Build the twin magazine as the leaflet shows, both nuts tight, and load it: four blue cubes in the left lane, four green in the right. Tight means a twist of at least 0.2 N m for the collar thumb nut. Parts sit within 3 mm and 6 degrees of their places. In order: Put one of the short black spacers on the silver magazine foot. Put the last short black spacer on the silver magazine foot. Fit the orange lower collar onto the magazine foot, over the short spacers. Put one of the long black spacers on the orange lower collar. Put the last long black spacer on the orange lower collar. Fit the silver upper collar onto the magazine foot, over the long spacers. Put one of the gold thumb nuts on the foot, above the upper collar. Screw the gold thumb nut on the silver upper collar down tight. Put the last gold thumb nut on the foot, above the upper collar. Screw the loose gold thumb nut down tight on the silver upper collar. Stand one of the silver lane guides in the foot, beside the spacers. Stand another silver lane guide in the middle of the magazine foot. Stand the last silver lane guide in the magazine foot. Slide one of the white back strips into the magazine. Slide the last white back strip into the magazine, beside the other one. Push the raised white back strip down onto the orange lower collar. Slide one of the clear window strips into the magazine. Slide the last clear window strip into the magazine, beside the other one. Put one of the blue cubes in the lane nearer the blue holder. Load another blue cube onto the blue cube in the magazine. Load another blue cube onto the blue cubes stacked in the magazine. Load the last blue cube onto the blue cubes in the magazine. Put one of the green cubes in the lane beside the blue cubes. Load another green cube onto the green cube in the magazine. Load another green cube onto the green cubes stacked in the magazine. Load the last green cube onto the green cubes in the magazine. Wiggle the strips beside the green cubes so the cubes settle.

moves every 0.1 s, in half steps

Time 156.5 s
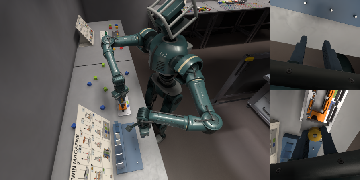C548 R472692395501600501576498564025e450613461 L508694333500600500482500598032e582635319

R496500501500442500500
R497500500499412498500
R500502500499392498500
R500500500499382498500
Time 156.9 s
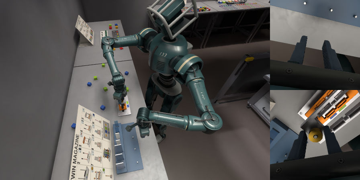C548 R472692395501600502527498596035e450615462 L508694333500600500482500598032e582635319

R500500500499380498500
R500502500499378498500
R500500500499378498500
R500500500499380498500
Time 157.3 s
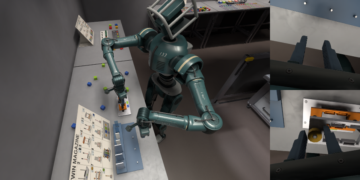C548 R472692395501600502441499581035e449618462 L508694333500600500482500598032e582635319

R500500500499380498500
R500500500499380498500
R500500500497380497500e498502504
R500500500497380497500
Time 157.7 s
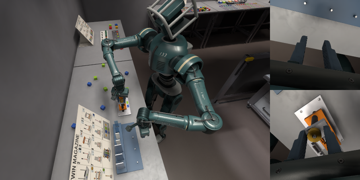C548 R472692395501600502400501504035e449619463 L508694333500600500482500598032e582635319

R500500500499380498500
R500500500499380498500
R499500498499380498500
R500502500499380498500
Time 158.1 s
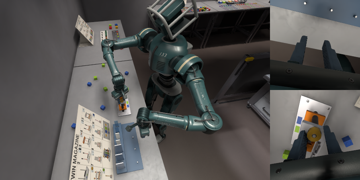C548 R472692395501600502434502425035e449621463 L508694333500600500482500598032e582635319

R502500499499378498500
R502500499497378497500
R500500500499380498500
R500502500499382498500e500500500
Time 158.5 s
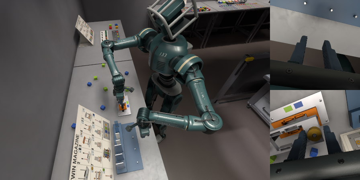C548 R472692395501600502517501401035e449622463 L508694333500600500482500598032e582635319

R500500500499378498500
R500500500499378498500
R500500500499380498500
R500500500499382498500
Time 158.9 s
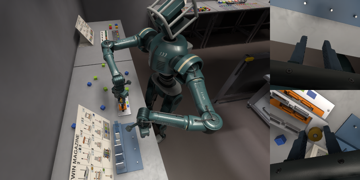C548 R472692395501600501588500452035e449623463 L508694333500600500482500598032e582635319

R500500500499388498500
R500500500499428498500
R500500500500474500500
hold
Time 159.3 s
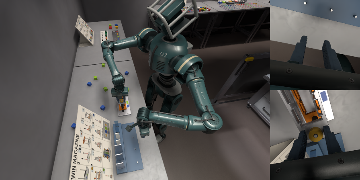C548 R472692395501600501600499504035e449623464 L508694333500600500482500598032e582635319

hold
R500500500500528500482
R500500500501558502500
R500500500503584500500e502494496
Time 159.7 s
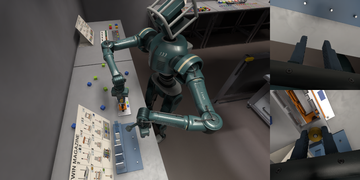C548 R472692395501600502599499484025e449623463 L508694333500600500482500598032e582635319

R497500500501602502500
R497500500501608502500
R498502501501610502500
R498502501503610503500
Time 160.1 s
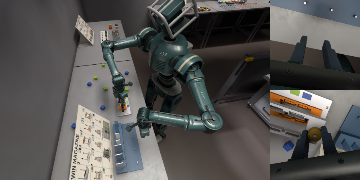C548 R472692395502600501559500419025e449623463 L508694333500600500482500598032e582635319

R498502501503610503500e502490499
R499502498503612503500
R499502498504612502500
R499502498503610500500
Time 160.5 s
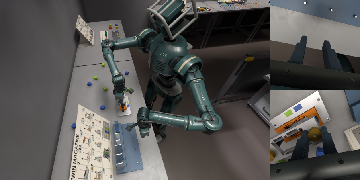C548 R472692395501600502480502402025e449621463 L508694333500600500482500598032e582636319

R499502498501606502500
R499502498501582502500
R499502498503556500500
R499502498503540500500
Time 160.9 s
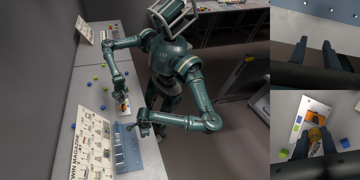C548 R472692395501600501428502431025e449621463 L508694333500600500482500598032e582636319

R499502498501536502500
R499502498500538500500
R499502498500542500500
R499502498501568502490
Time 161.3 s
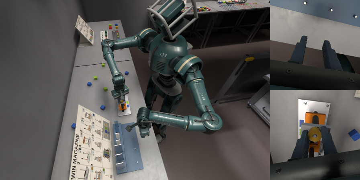C548 R472692395501600501411502454025e449620463 L508694333500600500482500598032e582636319

R499502498503594500500e502492496
R497502500503608500500
R497502500501606502500
R497502500501576502500
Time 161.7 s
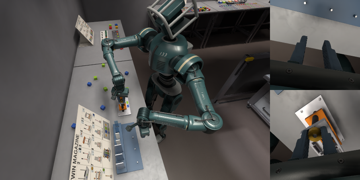C548 R472692395501600501403501525025e449619463 L508694333500600500482500598032e582635319

R497502500501544502500
R497502500501528502500
R497502500501522502500
R497502500501522502500
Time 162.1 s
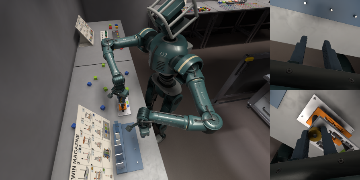C548 R472692395502600501413501549025e449619463 L508694333500600500482500598032e582635319

R497502500503526500500
R497502500503542500500
R497502500501560502500
R497502500503568503500e503492495
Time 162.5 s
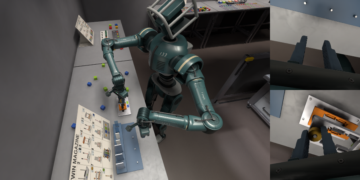C548 R472692395502600501432500573025e449619463 L508694333500600500482500598032e582635319

R497502500503570503500
R497502500503572503500
R497502500501568502500
R500500500500490500500
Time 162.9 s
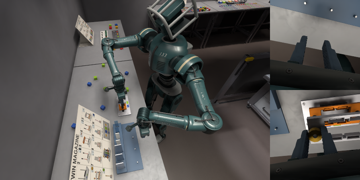C548 R472692395501600502476499597026e450617462 L508694333500600500482500598032e582635319

R501500502499464498490
hold
hold
hold
R500500500500504500500
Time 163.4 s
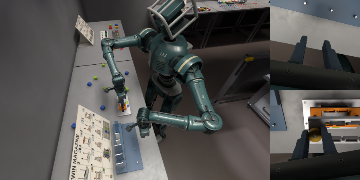C548 R472692395502600501461499592025e449618462 L508694333500600500482500598032e582635319

R500500500500508500500
hold
hold
hold
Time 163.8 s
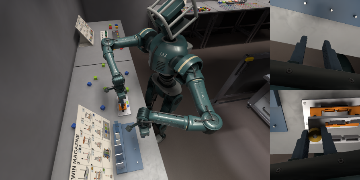C548 R472692395502600501464499593025e449618462 L508694333500600500482500598032e582635319

R501500502500506500500
R501500502500512500500
hold
hold
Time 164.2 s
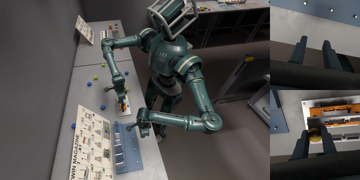C548 R472692395502600501469499595025e449618463 L508694333500600500482500598032e582635319

hold
R500500500501528502500
R500500500501554502500
R500500500503564500500
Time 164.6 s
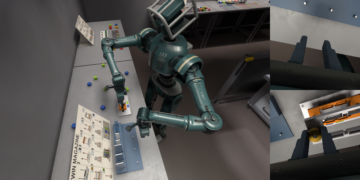C548 R472692395501600501493499600025e449617462 L508694333500600500482500598032e582635319

R500500500500494500500
hold
hold
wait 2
R502500499500502500500
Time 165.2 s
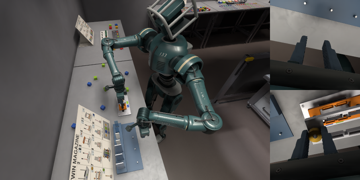C548 R472692395501600501486499599025e449618463 L508694333500600500482500598032e582635319

R502500499500506500500
hold
hold
hold
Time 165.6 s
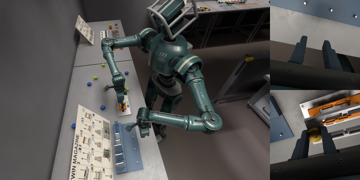C548 R472692395501600501489499599025e449618463 L508694333500600500482500598032e582635319

R500500500500506500500
R500500500500510500500
R500500500500508500500
hold
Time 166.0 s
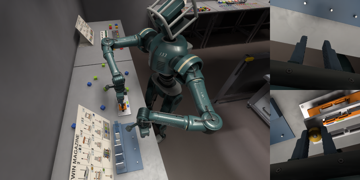C548 R472692395501600501493499600025e449618463 L508694333500600500482500598032e582635319

hold
R499500498500528500500
R499500498501554502500
R500500500501564502500
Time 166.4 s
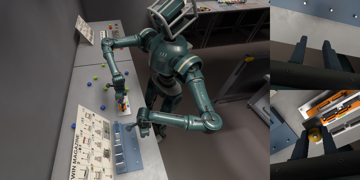C548 R472692395501600501517499598026e449617462 L508694333500600500482500598032e582635319

R500500500500484500500
hold
hold
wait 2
R500500500500504500500
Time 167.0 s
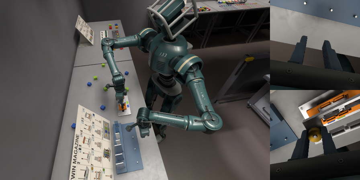C548 R472692395501600501505499600025e449618463 L508694333500600500482500598032e582635319

R500500500500508500500
hold
hold
hold
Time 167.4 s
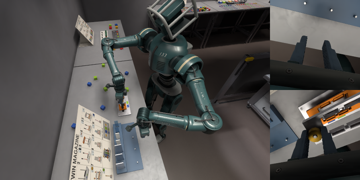C548 R472692395501600501507499600025e449618463 L508694333500600500482500598032e582635319

R500500500500502500515 L501498489500486500494
R500496500 L502496477500470500500
R500482500 L504492461500452500500
R494466502500502500500 L505490447500436500500
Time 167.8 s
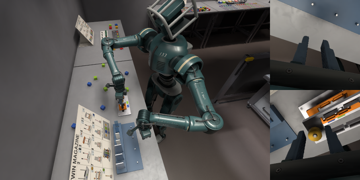C548 R472691395501600501508499600040e449617463 L508693328500600500462500593026e583635319

R466460515 L506488438500424500500
R439466532 L506488438500422500500
R416480546 L503488438498422501500
R405496555 L504488439497422500500
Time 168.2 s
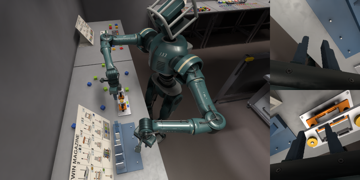C548 R460684401501600500508499600040e446614472 L509690315499600500418499557026e585634319

R404504566 L502488439499422498500
R412504573 L497488443500422500500e487490497
R421504583 L491488451498422501500e483494498
R433504592 L483486457497422500500e476498499
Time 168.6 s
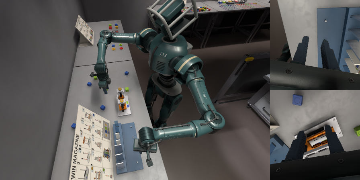C548 R441684417502600501508499600040e443615489 L509688303499600500400499501026e583633319

R448504600 L474490465499422498500
R458504607 L463488471500422500500
R473502608e516496601 L454488479498422501500
R484502612 L448488484498422501500
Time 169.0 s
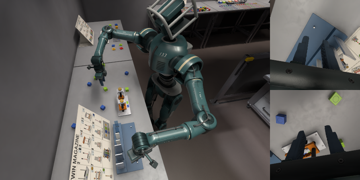C548 R432685439501600500508500600040e445615511 L501685296500600500416500446026e573634319

R494504609 L444488489500422500500
R502508602 L441488492499422498500
R503512576 L437488493497422500500
R503516547 L437488493498422501500
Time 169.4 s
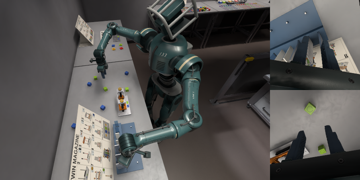C548 R432687460501600500508500600040e452617530 L488682294501600500460500408026e558634321

R501512520 L440490490498424501500
R499504506 L445496493500430500500
L458504496500446500500
L473510496498464501500
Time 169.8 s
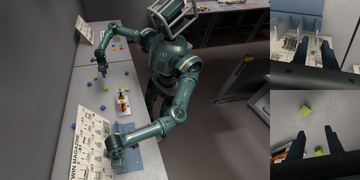C548 R432688463501600500508499600040e453618532 L477681293501600501509500400026e543632327

L487510497497482500500
L496504498
L500500500500500500500
hold
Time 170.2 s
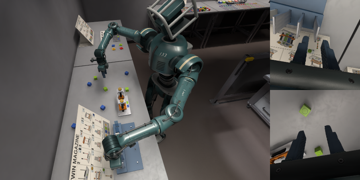C548 R432688463501600500508499600040e453618532 L475682293501600500518499402026e541632328

L502502499e504496499
L502512499e502500499
L503524497e504506499
L503536497501500502500
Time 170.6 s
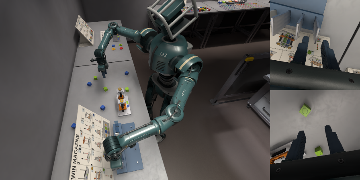C548 R432688463501600500508499600040e453618532 L476685292501600500518500402026e541633328

L503540500
L500536500
L500528500
L500516500
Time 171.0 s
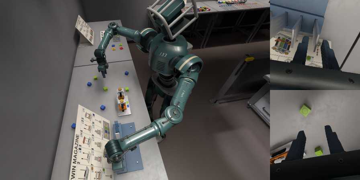C548 R432688463501600500508499600040e453618532 L476693292500600500518500402026e542636328

hold
hold
hold
L500500500500500500474
hold
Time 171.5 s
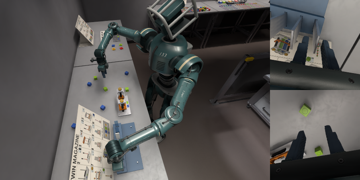C548 R432688463501600500508499600040e453618532 L476693292500600500518500402022e542637328

hold
hold
hold
hold
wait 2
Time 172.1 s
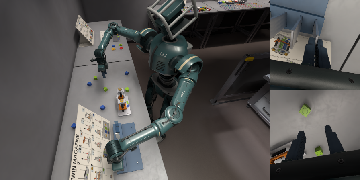C548 R432688463501600500508499600040e453618532 L476693292500600500518500402004e542637328

L498478501
L498454501
L498430501
L500416503
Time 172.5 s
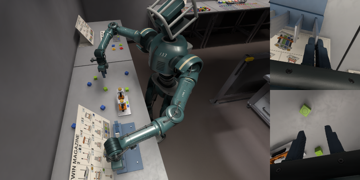C548 R432688463501600500508499600040e453618532 L476685292500600500518500402004e542633328

L497404505
L495404509
L490404519
L484406528
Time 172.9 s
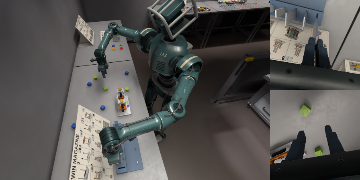C548 R432688463501600501508499600040e453618532 L475664295500600500517500402004e540624328

L479410543e482452512
L472418560
L461436581
L452458596
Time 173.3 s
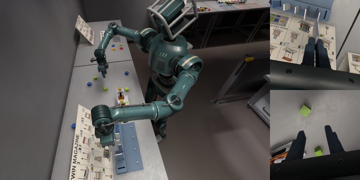C548 R432688463501600501508499600040e453618532 L469647307500600500517500402004e536616331

L452482605
L454494611e475492520
L460500618503500500500e481484518
L467498620e480482519
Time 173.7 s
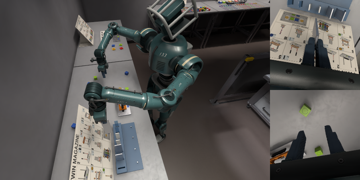C548 R432688463501600501508499600040e453618532 L459645331501600500517500402004e530614336

L476498621e482480520
L484500622e481480521
L492500626
L498500623
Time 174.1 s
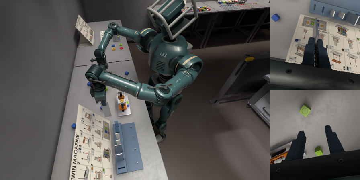C548 R432688463501600501508499600040e453618532 L456645358501600500518500402004e526611340

L505498623e483482524
L512498622e480478527
L520498621501500502500e479486528
L522500621e474494532
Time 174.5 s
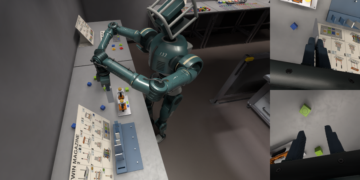C548 R432688463501600500508499600040e453618532 L458645384500600500518500402004e521608346

L528498619e475490536
L531500617e473490540
L533514613502502499500e473498540
L529528598
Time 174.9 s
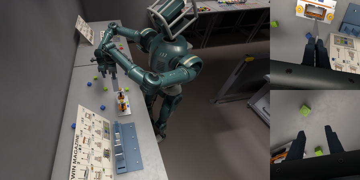C548 R432688463501600500508499600040e453618532 L465646409500600500517500401004e515606355

L521542563
L510542528
L504526507
hold
